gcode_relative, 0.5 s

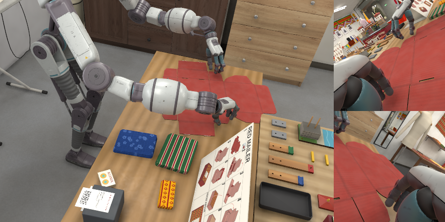R 878 -244 32, 16 20 -97, 62 75 25, 43, tips 21 26 153, 30 89 155, 6 90 154. L 771 152 32, 17 -20 -97, -62 74 -26, 44, tips 22 -26 153, 30 -90 154, 6 -90 154. Base. Camera 824 -1408 1050, -14 73 -66, 96 25 8

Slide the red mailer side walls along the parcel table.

T1 G91 G1 X0.2 Y0.1 Z-2.9 A0.0 B0.0 C0.0 S42.8
T2 G91 G1 X0.4 Y0.0 Z-2.4
